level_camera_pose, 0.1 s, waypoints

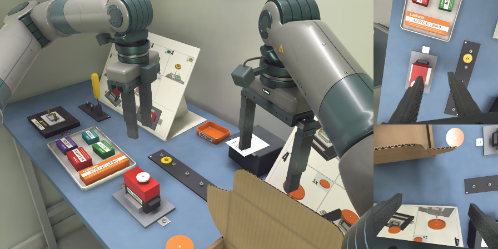R 150 383 493, 0 100 0, -45 0 90, 128. L -109 404 652, 0 100 0, 45 0 89, 46. Base. Camera 583, 0 52 85, 100 0 0
R537596373500600500455500590128 L473601413500600500545500589046 B500500500

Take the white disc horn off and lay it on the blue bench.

R538596373500600500455500590128 L475609399500600500567500574046
